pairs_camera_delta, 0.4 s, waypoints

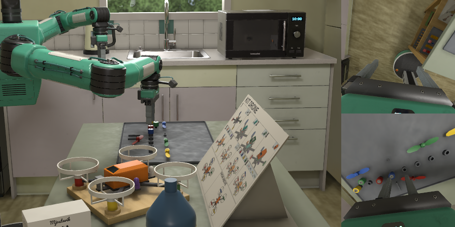R -76 23 1881, 0 97 24, -18 23 -96, 38. L -316 -241 2292, 0 97 24, 25 23 -94, 110. Base. Camera 1341, -1 -97 -24

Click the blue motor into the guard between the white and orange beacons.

R: position x=+0 y=+6 z=+26 rotation rx=+0.3 ry=-0.4 rz=-0.3 | L: position x=+0 y=+0 z=+0 | base forward=+0 left=+0 turn_left=+0.0
